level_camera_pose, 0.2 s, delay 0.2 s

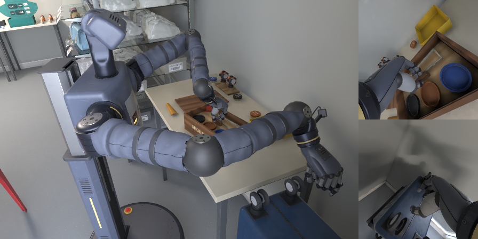R 369 580 524, 0 100 0, 56 0 -83, 30, tips 15 16 124, 15 78 126, 6 44 74, -10 40 66, -22 39 60. L 133 643 1001, -13 98 16, -85 -3 -52, 7, tips 15 -36 124, 24 -58 124, 7 -57 125, -10 -43 56, -22 -42 51. Base. Camera 727, -3 53 84, 100 6 0
R592645381500600500556500417030t500500500i500500500m500500500r500500500l500500500 L533661500487598516415497448007t500500500i500500500m500500500r500500500l500500500 B500500500

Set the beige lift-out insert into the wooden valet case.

L533661500487598516415497448010t500502500i500498500m500498500
